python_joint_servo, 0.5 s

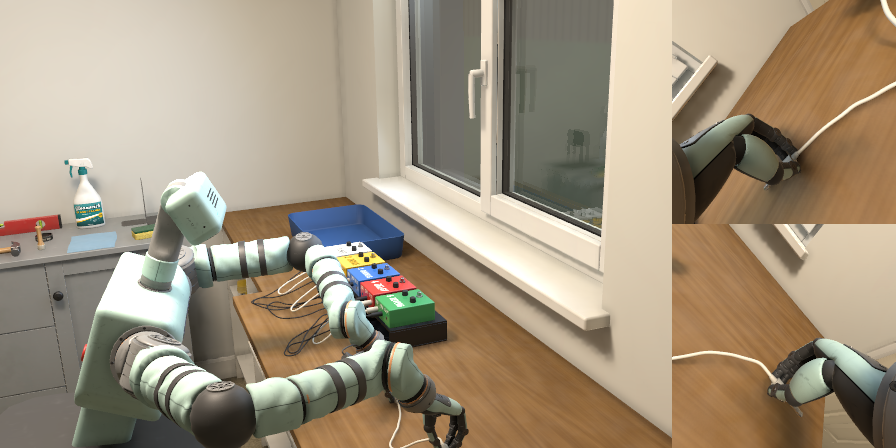R joints 89 93 -67 103 99 -60 44, 619 -350 81, 0 0 -100, 98 18 0, 7, tips 13 29 105, 19 48 105, 6 49 106. L joints 112 31 -87 92 80 -83 110, 599 -66 12, 0 -1 -100, -99 16 0, 8, tips 13 -28 104, 21 -47 106, 5 -49 105. Torso joints 89. Base. Camera 331 -1399 804, 11 95 -29, 99 -13 -5
right.servo_j([1.545, 1.630, -1.161, 1.805, 1.723, -1.040, 0.767])
right.gripper.move(0.007)
right.move_thumb(0.013, 0.029, 0.105)
right.move_index(0.019, 0.048, 0.105)
right.move_middle(0.006, 0.049, 0.106)
left.servo_j([1.959, 0.540, -1.518, 1.599, 1.396, -1.454, 1.912])
left.gripper.move(0.008)
left.move_thumb(0.013, -0.028, 0.104)
left.move_index(0.021, -0.047, 0.106)
left.move_middle(0.005, -0.049, 0.105)
torso.move(0.089)
base.move(0.000, 0.000, 0.000)

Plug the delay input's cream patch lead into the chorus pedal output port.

right.servo_j([1.590, 1.641, -1.138, 1.802, 1.785, -1.112, 0.771])
right.gripper.move(0.000)
right.move_thumb(0.015, 0.049, 0.097)
right.move_index(0.018, 0.040, 0.103)
right.move_middle(0.005, 0.040, 0.102)
left.servo_j([2.062, 0.586, -1.457, 1.611, 1.554, -1.525, 1.863])
left.gripper.move(0.000)
left.move_thumb(0.015, -0.048, 0.096)
left.move_index(0.018, -0.037, 0.102)
left.move_middle(0.004, -0.039, 0.101)
